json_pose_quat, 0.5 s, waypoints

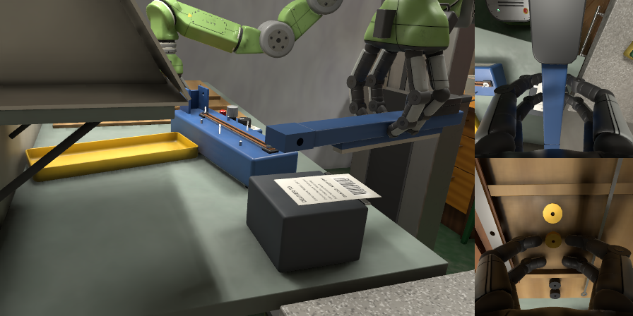R 484 -348 8, 1 3 -100, -98 22 0, 31, tips 18 -23 131, 18 24 131, -18 20 130, -18 -20 130. L 483 395 160, 0 0 -100, 1 100 0, 29, tips 18 22 146, 18 -23 146, -18 -23 146, -18 22 146. Base. Camera 926 731 292, -50 -79 -35, -85 52 5
{"right": {"position": [0.484, -0.348, 0.008], "rotation": [0.013, -0.624, 0.782, 0.012], "gripper": 0.031, "thumb": [0.018, -0.023, 0.131], "index": [0.018, 0.024, 0.131], "middle": [-0.018, 0.020, 0.130], "ring": [-0.018, -0.020, 0.130]}, "left": {"position": [0.483, 0.395, 0.160], "rotation": [0.000, 0.004, 1.000, -0.001], "gripper": 0.029, "thumb": [0.018, 0.022, 0.146], "index": [0.018, -0.023, 0.146], "middle": [-0.018, -0.023, 0.146], "ring": [-0.018, 0.022, 0.146]}, "base": [0.000, 0.000, 0.000]}

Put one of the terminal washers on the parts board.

{"right": {"position": [0.484, -0.346, 0.014], "gripper": 0.022, "thumb": [0.018, -0.017, 0.131], "index": [0.018, 0.017, 0.131], "middle": [-0.018, 0.017, 0.131], "ring": [-0.018, -0.017, 0.131]}, "left": {"position": [0.483, 0.395, 0.161], "gripper": 0.014, "thumb": [0.018, -0.011, 0.129], "index": [0.019, 0.022, 0.119], "middle": [-0.017, 0.023, 0.118], "ring": [-0.017, -0.024, 0.117]}}
